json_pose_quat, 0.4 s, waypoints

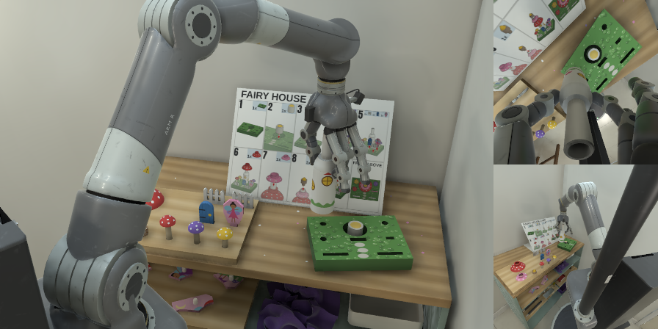R 669 88 211, -1 -3 -100, -13 -99 3, 48, tips 0 -37 175, 30 95 176, 0 34 178, -30 96 176. Camera -173 -591 828, 57 65 -50, 75 -66 0
{"arm": {"position": [0.669, 0.088, 0.211], "rotation": [0.014, 0.998, -0.065, -0.005], "gripper": 0.048, "thumb": [0.000, -0.037, 0.175], "index": [0.030, 0.095, 0.176], "middle": [0.000, 0.034, 0.178], "ring": [-0.030, 0.096, 0.176]}}

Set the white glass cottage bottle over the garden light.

{"arm": {"position": [0.715, 0.029, 0.191], "rotation": [0.016, 0.996, -0.089, -0.001], "gripper": 0.033, "thumb": [0.000, -0.009, 0.167], "middle": [0.000, -0.008, 0.161], "ring": [-0.030, 0.095, 0.176]}}
